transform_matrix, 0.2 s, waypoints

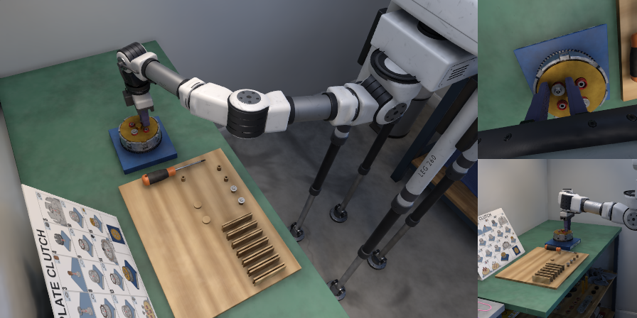R 743 -405 105, 0 0 -100, 8 100 0, 26. Base. Camera 932 410 933, -35 -52 -78, -87 49 7
matrix: -0.997 0.078 -0.001 0.743 0.078 0.997 0.000 -0.405 0.001 0.000 -1.000 0.105; gripper: 0.026
base: 0.000 0.000 0.000

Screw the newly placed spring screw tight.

matrix: -0.933 -0.360 -0.001 0.744 -0.360 0.933 0.000 -0.407 0.001 0.000 -1.000 0.105; gripper: 0.034
